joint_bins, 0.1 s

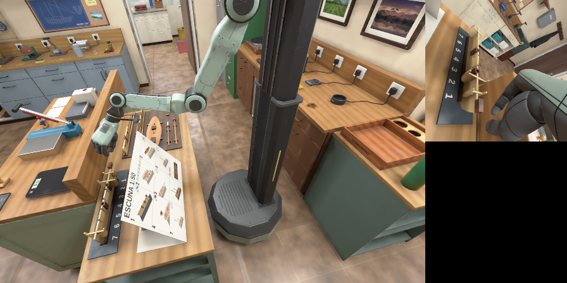R joints 12 23 79 31 -70 -76, 730 -39 154, 31 -15 -94, 57 82 6, 2, tips 19 41 149, 22 72 150, 8 53 89, -13 48 80. Torso joints 782. Base. Camera 373 736 796, -15 -72 -68, -96 27 -7

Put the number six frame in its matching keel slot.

129 125 133 118 132 149 6 128 128 128 128 128 128 128 128 128 128 128 128 128 128 128 128
